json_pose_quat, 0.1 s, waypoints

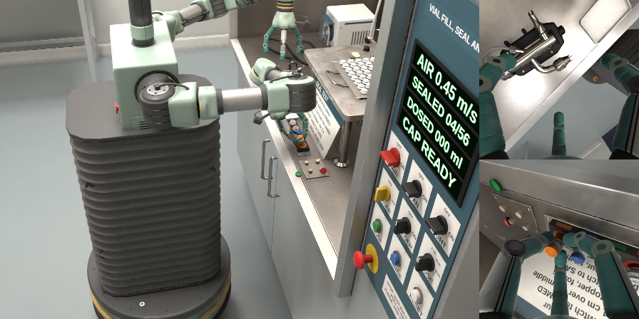R 480 -91 42, 40 -43 -81, 49 85 -21, 17, tips 0 -17 149, 12 7 147, -14 11 147. L 533 295 146, -7 -23 -97, -28 -93 24, 121, tips 0 68 147, 59 -34 147, -59 -34 147. Base. Camera -28 -1459 1093, 18 76 -62, 98 -22 1
{"right": {"position": [0.480, -0.091, 0.042], "rotation": [0.255, 0.216, 0.927, -0.172], "gripper": 0.017, "thumb": [0.000, -0.017, 0.149], "index": [0.012, 0.007, 0.147], "middle": [-0.014, 0.011, 0.147]}, "left": {"position": [0.533, 0.295, 0.146], "rotation": [0.119, 0.982, -0.145, -0.017], "gripper": 0.121, "thumb": [0.000, 0.068, 0.147], "index": [0.059, -0.034, 0.147], "middle": [-0.059, -0.034, 0.147]}, "base": [0.000, 0.000, 0.000]}

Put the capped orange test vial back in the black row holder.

{"right": {"position": [0.484, -0.092, 0.043], "rotation": [0.175, 0.212, 0.950, -0.151], "gripper": 0.002, "thumb": [0.000, -0.012, 0.147], "middle": [-0.011, 0.007, 0.145]}, "left": {"position": [0.533, 0.296, 0.145], "rotation": [0.111, 0.983, -0.144, -0.014], "thumb": [0.000, 0.069, 0.146], "index": [0.060, -0.034, 0.147], "middle": [-0.059, -0.035, 0.147]}, "base": [0.000, 0.000, -0.001]}
